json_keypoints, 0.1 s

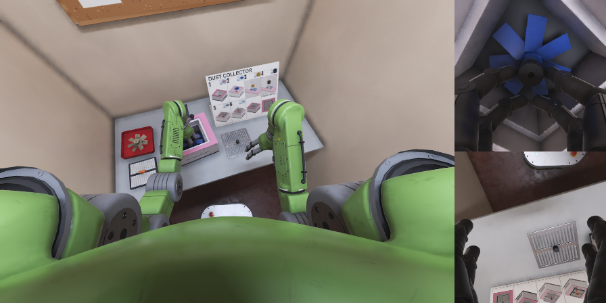R 347 -175 1032, 0 0 -100, 0 100 0, 126, tips 18 -74 147, 18 74 147, -18 74 147, -18 -74 147. L 509 193 876, 0 0 -100, -53 -85 0, 29, tips 19 22 148, 18 -23 147, -18 -9 143, -18 10 143. Base. Camera 92 -3 1623, 41 -2 -91, -5 -100 0
{"right": {"points": [347.2, -175.0, 1152.4, 347.0, -248.0, 1032.4, 347.0, -101.9, 1032.4], "thumb": [18.4, -73.8, 146.7], "index": [18.4, 73.7, 146.7], "middle": [-18.4, 73.7, 146.7], "ring": [-18.4, -73.7, 146.7]}, "left": {"points": [508.9, 193.5, 996.4, 495.7, 172.2, 876.4, 522.0, 214.1, 876.3], "thumb": [19.1, 22.4, 147.5], "index": [18.4, -23.1, 146.9], "middle": [-18.4, -9.2, 143.0], "ring": [-18.4, 9.9, 143.0]}, "base": [0.0, 0.0, 0.000]}

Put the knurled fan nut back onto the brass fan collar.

{"right": {"points": [347.2, -175.2, 1152.2, 347.1, -248.3, 1032.2, 347.1, -102.2, 1032.2]}, "left": {"points": [507.8, 189.6, 996.7, 498.4, 161.1, 876.8, 516.9, 217.5, 876.6], "thumb": [19.1, 27.4, 146.5], "index": [18.4, -27.1, 146.9], "middle": [-18.4, -24.2, 146.0], "ring": [-18.4, 23.9, 146.0]}}
